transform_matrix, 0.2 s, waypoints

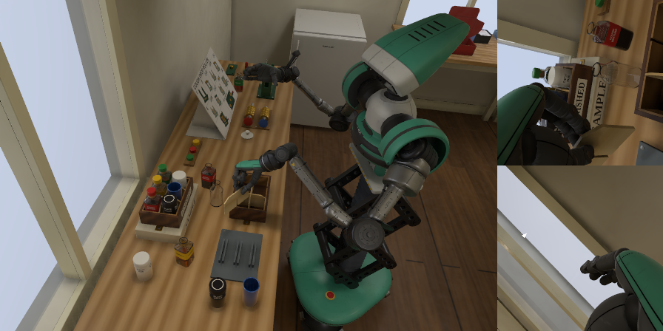R 437 -260 385, 31 95 10, 89 -33 31, 96, tips 15 -12 123, 21 106 124, 4 106 125, -13 107 122, -28 104 102. L 546 148 186, 36 31 -88, -64 76 1, 0, tips 15 -38 124, 24 -53 125, 6 -53 125, -10 -42 57, -22 -42 51. Base. Camera 662 1021 1061, -11 -75 -66, -99 11 5
right matrix: -0.325 0.894 0.310 0.437 0.002 -0.327 0.945 -0.260 0.946 0.308 0.105 0.385; gripper: 0.096; thumb: 0.015 -0.012 0.123; index: 0.021 0.106 0.124; middle: 0.004 0.106 0.125; ring: -0.013 0.107 0.122; little: -0.028 0.104 0.102
left matrix: -0.677 -0.644 0.356 0.546 -0.564 0.765 0.311 0.148 -0.473 0.010 -0.881 0.186; gripper: 0.000; thumb: 0.015 -0.038 0.124; index: 0.024 -0.053 0.125; middle: 0.006 -0.053 0.125; ring: -0.010 -0.042 0.057; little: -0.022 -0.042 0.051
base: 0.000 0.000 0.000

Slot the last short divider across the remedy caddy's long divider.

right matrix: -0.325 0.893 0.310 0.437 0.002 -0.327 0.945 -0.260 0.946 0.308 0.104 0.385
left matrix: -0.768 -0.502 0.399 0.530 -0.441 0.865 0.239 0.123 -0.465 0.008 -0.885 0.193; thumb: 0.016 -0.051 0.119; index: 0.022 -0.047 0.123; middle: 0.005 -0.047 0.123; little: -0.021 -0.041 0.052
